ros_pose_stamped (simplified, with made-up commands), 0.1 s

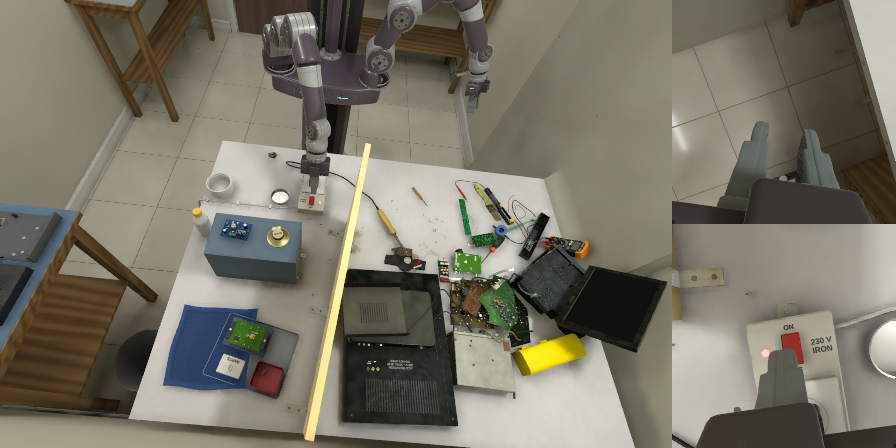R 550 7 101, 35 2 -94, 1 -100 -2, 0. L 103 604 182, 16 28 -95, 87 -49 0, 26. Base. Camera 1250 54 1058, -51 4 -86, -8 99 9
right_pose: {position: {x: 0.5495, y: 0.0072, z: 0.1011}, orientation: {x: -0.984, y: -0.004, z: -0.178, w: 0.009}}
right_gripper: {position: 0.0000}
left_pose: {position: {x: 0.1034, y: 0.6036, z: 0.1819}, orientation: {x: -0.850, y: -0.500, z: -0.141, w: 0.083}}
left_gripper: {position: 0.0260}
base: {forward: 0.0000, left: 0.0000, turn_left: 0.000}

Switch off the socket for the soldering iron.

right_pose: {position: {x: 0.5489, y: 0.0035, z: 0.1018}, orientation: {x: -0.984, y: -0.001, z: -0.177, w: 0.004}}
left_pose: {position: {x: 0.1035, y: 0.6038, z: 0.1818}, orientation: {x: -0.850, y: -0.501, z: -0.141, w: 0.082}}
